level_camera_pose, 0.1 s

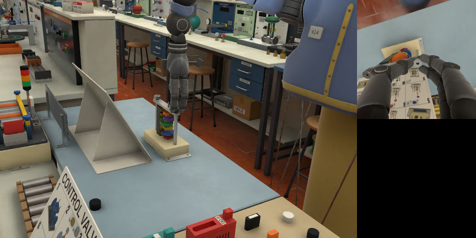R 4 380 1094, 0 100 0, 19 0 -98, 13, tips 0 -18 176, 15 17 178, -15 17 178. Base. Camera 567, 1 37 93, 100 -3 0
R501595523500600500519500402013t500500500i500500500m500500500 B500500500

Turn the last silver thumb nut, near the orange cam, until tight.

R501595524500600500478500402000t500511496i500491496m500491497
